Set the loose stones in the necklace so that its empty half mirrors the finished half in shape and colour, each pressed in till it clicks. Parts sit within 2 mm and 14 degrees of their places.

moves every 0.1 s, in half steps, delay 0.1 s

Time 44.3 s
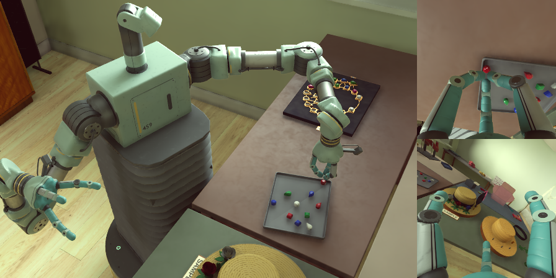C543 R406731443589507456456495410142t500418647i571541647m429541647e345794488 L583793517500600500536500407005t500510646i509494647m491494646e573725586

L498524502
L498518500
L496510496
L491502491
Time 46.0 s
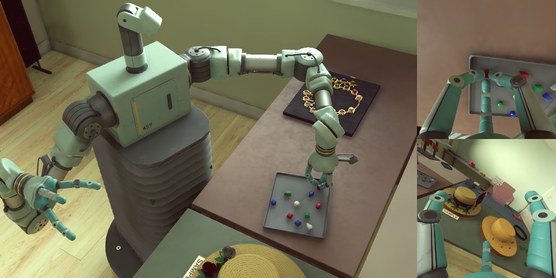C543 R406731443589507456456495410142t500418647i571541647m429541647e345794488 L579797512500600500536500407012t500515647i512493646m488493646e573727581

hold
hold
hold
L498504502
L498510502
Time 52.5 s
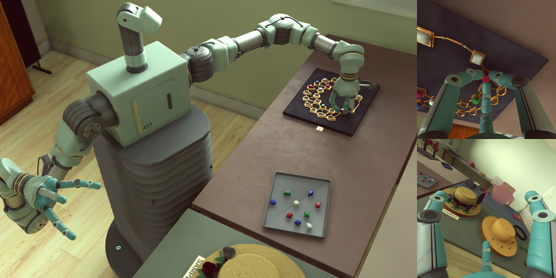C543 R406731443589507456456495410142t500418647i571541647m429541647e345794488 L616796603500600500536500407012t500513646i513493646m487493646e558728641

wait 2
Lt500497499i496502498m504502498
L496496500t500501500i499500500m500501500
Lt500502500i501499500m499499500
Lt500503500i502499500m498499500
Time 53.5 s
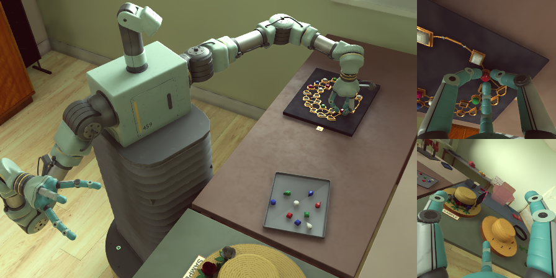C543 R406731443589507456456495410142t500418647i571541647m429541647e345794488 L616796603500600500536500407020t500517646i517491647m484491646e558728641

L498480500
L498472500m499500500
L498474500
hold
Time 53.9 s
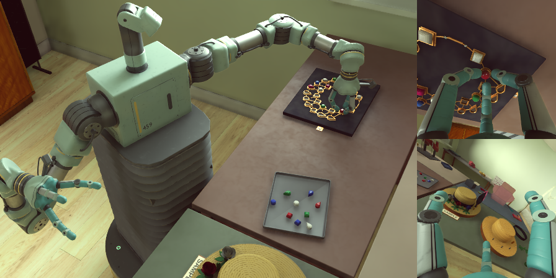C543 R406731443589507456456495410142t500418647i571541647m429541647e345794488 L616794603500600500536500407022t500519646i517491647m483491646e557728641

hold
hold
L498498502t500496500i496502500m503502500
L496500504m504502500
Lt500496500i495502500m504502500
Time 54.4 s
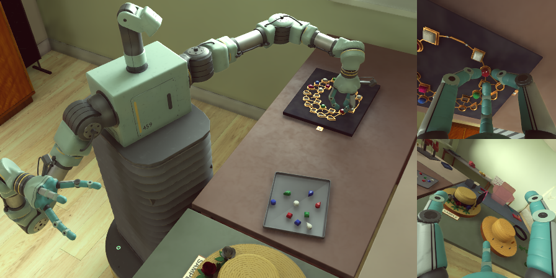C543 R406731443589507456456495410142t500418647i571541647m429541647e345794488 L616792603500600500536500407021t500519646i517491647m483491646e557727641

L496502502t500496500i495502500m504502500
Lt500496500i495502500m504502500
L498502500t500496500i495503500m504502500
L498502500t500496500i495503500m504502500
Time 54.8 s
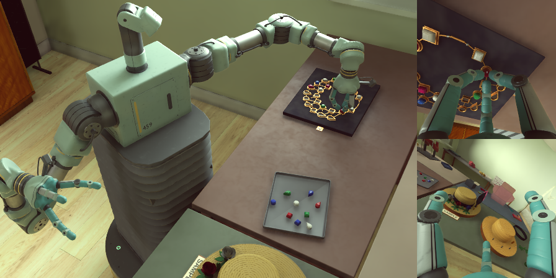C543 R406731443589507456456495410142t500418647i571541647m429541647e345794488 L616793603500600500536500407010t500513646i511493647m488493647e557728641

L498504500t500496500i495503500m504503500
L498510500t500496500i495503500m504503500
L498516500t500496500i499501499m505503500
L496524500t500499500i497503498m502501499
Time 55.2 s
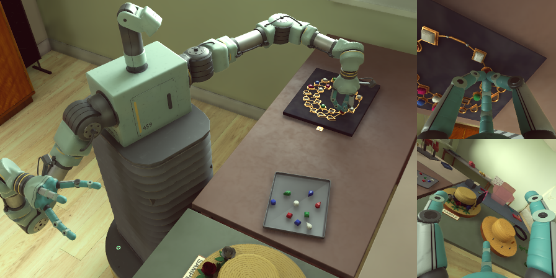C543 R406731443589507456456495410142t500418647i571541647m429541647e345794488 L616794603500600500536500407001t500508647i507495648m492496647e557728641

L498530500t500495497i490506494m508505495
L498532500
hold
hold
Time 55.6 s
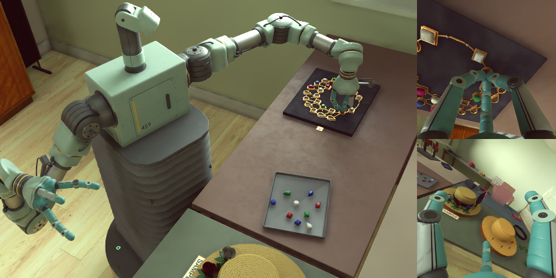C543 R405732442589507456456495410142t500418647i571541647m429541647e345794488 L616794603501600500536500407002t500508646i509495648m492496647e557728641

Lt500494497i488507494m509505495
Lt500493497i487508493m510506495
L498526500t500493496i486508492m511506494
L498512500t500498498i492505495m506504496
L498498500t500506500i501500498m497498499
L498492500t500512500i508496499m491495500
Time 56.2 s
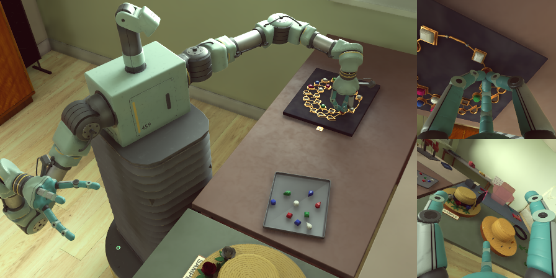C543 R406732443589507455456495410142t500418647i571541647m429541647e345794488 L616794603501600500536500407002t500508646i509495647m492496646e557728641

L498488498498502500500t500513501i510495500m490494501
L496480496498504500500t500508501i509495501
L489474491498508500500i504497501
L480474474500516500500i501499500
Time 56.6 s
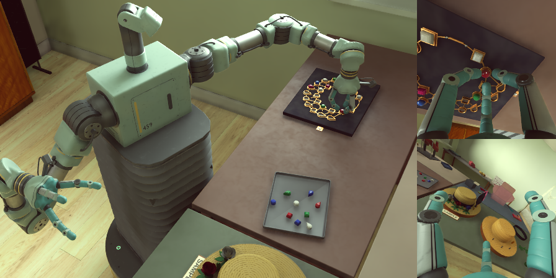C543 R406731443589507455456495410142t500418647i571541647m429541647e345794488 L616793603500600500535500406024t500521647i518490647m483490646e557728641

L468476453500522500500
L453480428500528500500
L442484413500530500500
L433490404500532500500
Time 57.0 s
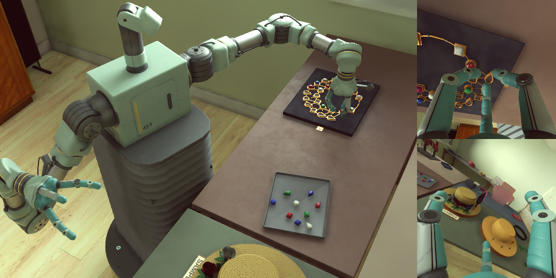C543 R406731443589507455456495410142t500418647i571541647m429541647e345794488 L611789595500600500523500403025t500521647i518490647m482490647e557727641

L431492400500530500500
L429496398500530500500
L431496396500530500500
L431498396498532500500
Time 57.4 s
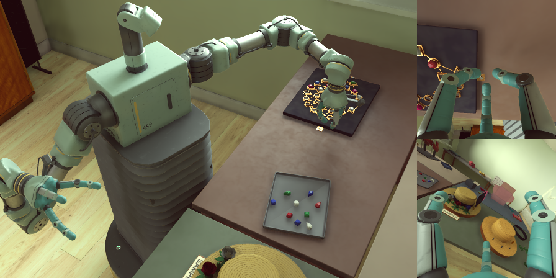C543 R406731443589507455456495410142t500418647i571541647m429541647e345794488 L598788575500600500502500400025t500521647i518490647m482490647e561727636

L431498398498532500500
Re500500500 L429498398500530500500e532490431
L431496398500530500500
L431496398500530500500
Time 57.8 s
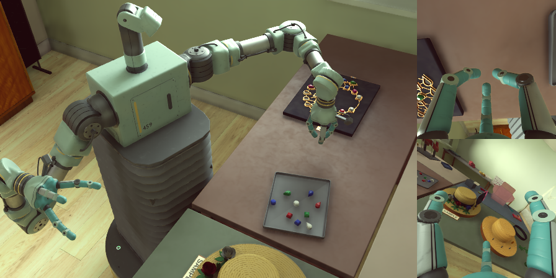C543 R406731443589507455456495410142t500418647i571541647m429541647e345794488 L585788556501600500482500402025t500521647i518490647m482490647e566726626

L431498400498530502500
L431498398498530502500
L431498398500530500500
L431498398500532500500
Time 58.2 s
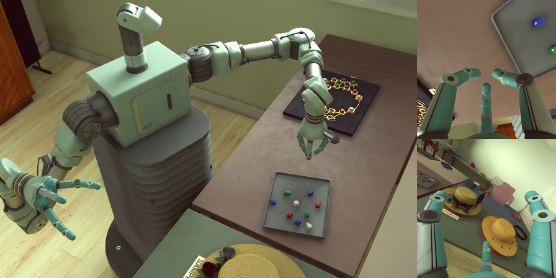C543 R406731443589507455456495410142t500418647i571541647m429541647e345794488 L573788537500600500464500407025t500521647i518490647m482490647e571725610

L431500400500532500500
L431502400498532500500
L433508406498530500500
L442512417498530500500
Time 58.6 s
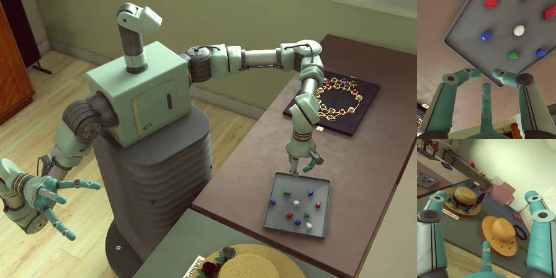C543 R406731442589507455456495410142t500418647i571541647m429541647e345794488 L560789518500600500446500416025t500521647i518490647m482490647e573725590

L456516436500528500500
L470516458500522500500
L484516477500514500500
L493512493
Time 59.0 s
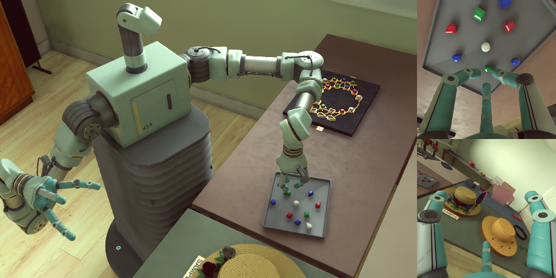C543 R406732442589507455456495410142t500418647i571541647m429541647e345794488 L553792507500600500433501426025t500521647i518490647m482490647e572726575

L498508500498502500500
hold
hold
hold
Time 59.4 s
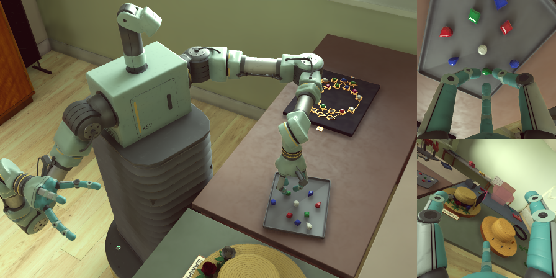C543 R406731443589507456456495410142t500418647i571541647m429541647e345794488 L552794506500600500432500427025t500521647i518490647m482490647e572727573

hold
hold
L500498502
L502500504
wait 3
L500502502
L500508502
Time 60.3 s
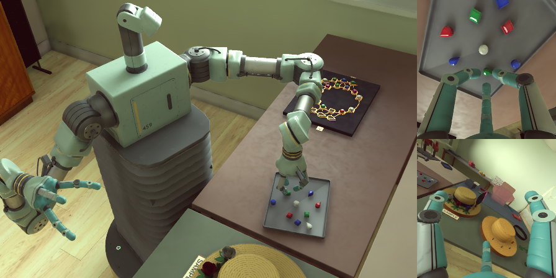C543 R406732442589507456456495410142t500418647i571541647m429541647e345794488 L552794506500600500432500427025t500521647i518490647m482490647e572727574

L500518502
L500526502
L498526502
L498520502
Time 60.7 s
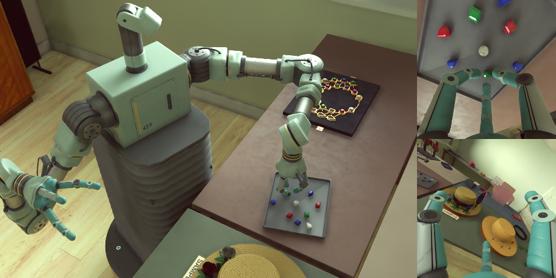C543 R406732442589507456456495410142t500418647i571541647m429541647e345794488 L553797506500600500432500427025t500521647i518490647m482490647e572729574

L498510502500498500500
L500502502
hold
Lt500499500
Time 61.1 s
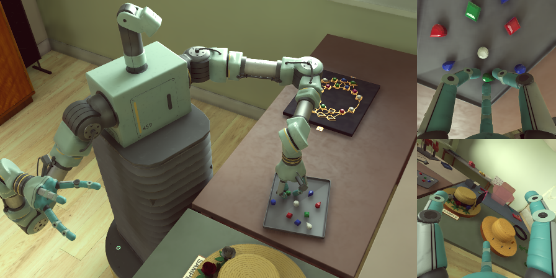C543 R406732442589507456456495410142t500418647i571541647m429541647e345794488 L552800507500600500432500427025t500521647i518490647m482490647e572731573

hold
Lt500495500i497502500m504502500
Lt500495500i496503500m504503500
Lt500495500m504503500
Lt500495500i496503500m505503500
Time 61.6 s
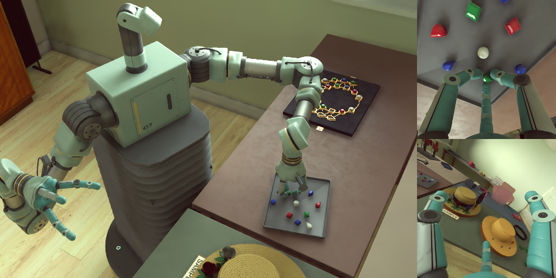C543 R406732442589507456456495410142t500418647i571541647m429541647e345794488 L552800507500600500432500427018t500516647i515491647m485491647e572731573

Lt500495500i495502500m505502500
Lt500497500i495502500m502501500
Lt500497498i496502498m504502498
Lt500494496i492504495m508505495
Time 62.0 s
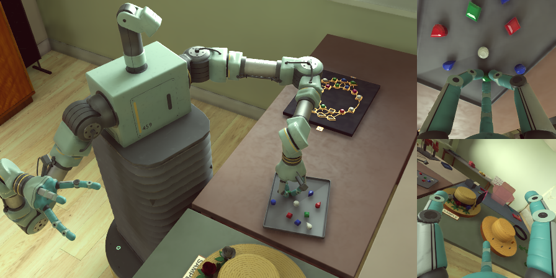C543 R406732442589507456456495410142t500418647i571541647m429541647e345794488 L552800507500600500432500427013t500514648i513493648m487492648e572731573

Lt500493496i492505494m510506494
L498492502i492504495m509505495
L498482502
L500468504500496500500
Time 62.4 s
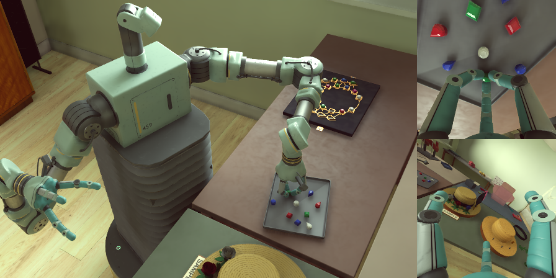C543 R406732442589507456456495410142t500418647i571541647m429541647e345794488 L552800507500600500432500427011t500513646i512494646m488493646e572731573

L503460508500490500500
L508454519500478500500
L515456531500466500500
L524462544500458500500
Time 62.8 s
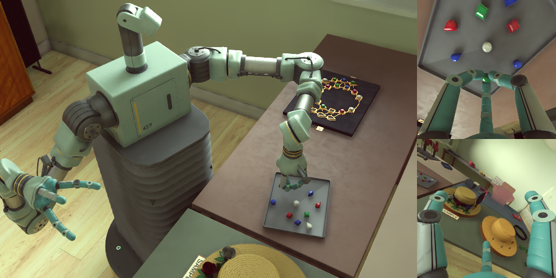C543 R406732442589507456456495410142t500418647i571541647m429541647e345794488 L553793508500600500439500421011t500513646i512494646m488493646e572728575

L529472554500456500500
L531482559500456500500
L534492561500456500500
L534498561500456500500
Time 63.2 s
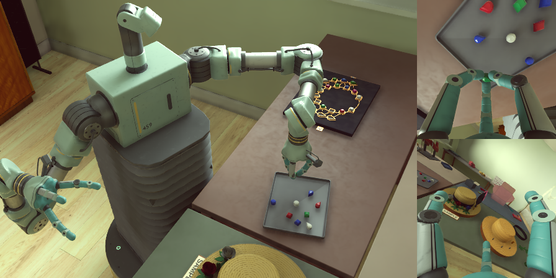C543 R406731443589507456456495410142t500418647i571541647m429541647e345794488 L559788518500600500463500407011t500513646i513494646m488493646e573726585

L534500561500456500500
L534498561500456500500t500494497i492503496m508506495
L534498563500456500500
L532498563500456500500
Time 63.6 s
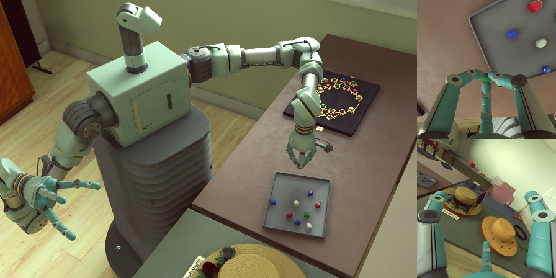C543 R406731443589507456456495410142t500418647i571541647m429541647e345794488 L565788529500600500490500401011t500513646i512493646m488493646e573727597

L532498561502456500500
L534498561502456500500
L534498561500456500500
L534498561500456498500
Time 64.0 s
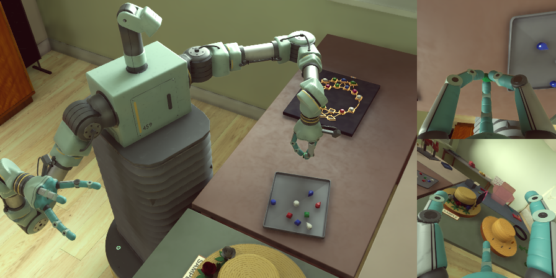C543 R406731443589507456456495410142t500418647i571541647m429541647e345794488 L571789540500600500518500402011t500513646i512493646m488493646e571727609

L532498561500456498500
L532498561500456500500
L534498561500456500500
L534496561500458500500
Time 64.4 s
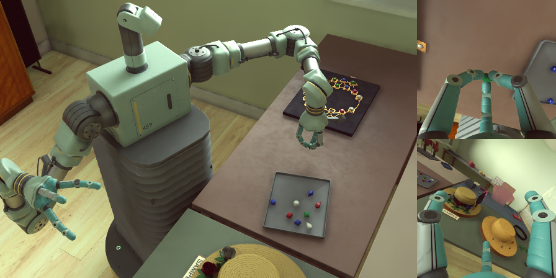C543 R406731443589507456456495410142t500418647i571541647m429541647e345794488 L577789551500600500545500411011t500513646i512493646m488493646e568728620

L533496559500458500500
L534498561500456500500
L532498561500456500500
L534498561500456500500
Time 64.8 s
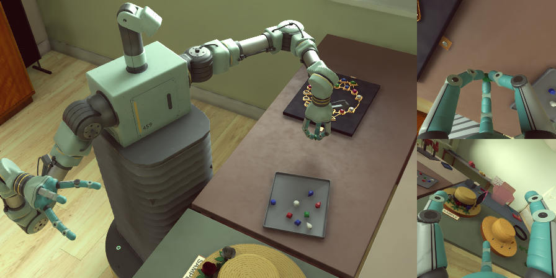C543 R406731443589507456456495410142t500418647i571541647m429541647e345794488 L584789562500600500567500426011t500513646i512493646m488493646e565728629

L533496559500456500500
L533496559500456498500
L532498561502456498500
L532498561502456500500
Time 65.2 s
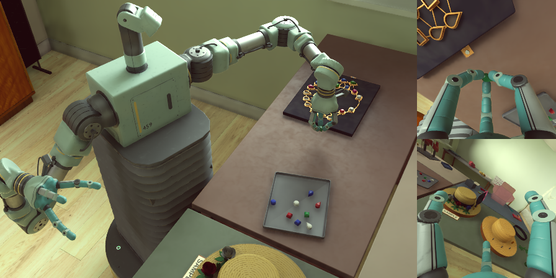C543 R406731443589507456456495410142t500418647i571541647m429541647e345794488 L590788573500600499585500448011t500513646i512493646m488493646e561727636

L534498561500456500500
L533498559500456500500
L533500559500456498500
L531504559500456500500
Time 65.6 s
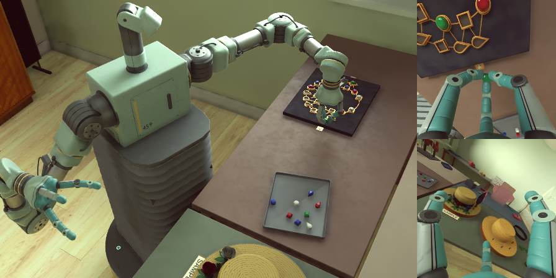C543 R406731443589507456456495410142t500418647i571541647m429541647e345794488 L596789584500600500596500473011t500513646i512493646m488493646e557727642

L529508558500456500500
L525514550500458500500
L520516540500460498500
L512518525500468498500
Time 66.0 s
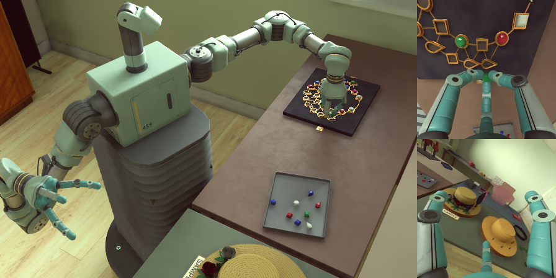C543 R406731443589507456456495410142t500418647i571541647m429541647e345794488 L602791594500600500600500501011t500513646i512493646m488493646e554726645

L507516515500478500500
L503512506
L500508502
hold
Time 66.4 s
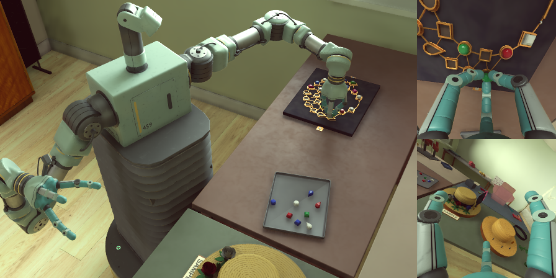C543 R406731443589507456456495410142t500418647i571541647m429541647e345794488 L604794597500600500599500514011t500513646i512493646m488493646e554726646

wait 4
L496496500
L496496498
hold
hold
